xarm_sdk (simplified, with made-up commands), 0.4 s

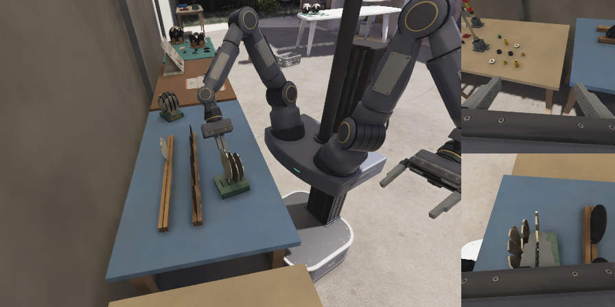R 440 -57 177, 10 67 -73, 99 -14 0, 2. L 191 430 247, 88 -6 -47, -13 -98 -13, 110. Base. Camera 717 562 694, -35 -71 -61, -87 49 -7
right.set_servo_cartesian([439.5, -57.0, 176.9, 179.8, -42.9, 82.1])
right.set_gripper_position(18)
left.set_servo_cartesian([190.6, 429.7, 246.5, -165.2, -60.7, -20.5])
left.set_gripper_position(850)
base.move(0.0, 0.0, 0.0)

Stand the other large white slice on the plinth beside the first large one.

right.set_servo_cartesian([439.6, -56.3, 171.8, 179.7, -42.9, 82.1])
right.set_gripper_position(1)
left.set_servo_cartesian([190.7, 429.7, 246.5, -165.1, -60.7, -20.6])
base.move(-0.1, 0.0, 0.0)
